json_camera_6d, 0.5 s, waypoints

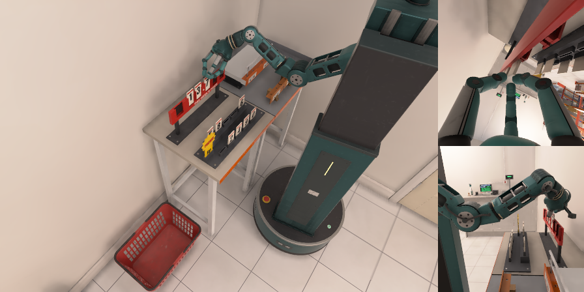R -46 -308 1285, -53 84 14, 78 54 -32, 11, tips 0 -17 153, 10 6 151, -10 6 152. Base. Camera 1086, 3 -59 -81
{"arm": {"position": [-0.046, -0.308, 1.285], "rotation": [0.345, 0.065, 0.936, 0.775, 0.543, -0.323], "gripper": 0.011, "thumb": [0.000, -0.017, 0.153], "index": [0.010, 0.006, 0.151], "middle": [-0.010, 0.006, 0.152]}, "base": [0.000, 0.000, 0.000]}

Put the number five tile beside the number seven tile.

{"arm": {"position": [-0.037, -0.238, 1.223], "rotation": [0.341, 0.071, 0.937, 0.784, 0.528, -0.325], "gripper": 0.024, "thumb": [0.000, -0.020, 0.152], "index": [0.017, 0.010, 0.152], "middle": [-0.018, 0.011, 0.152]}, "base": [0.000, 0.000, 0.000]}
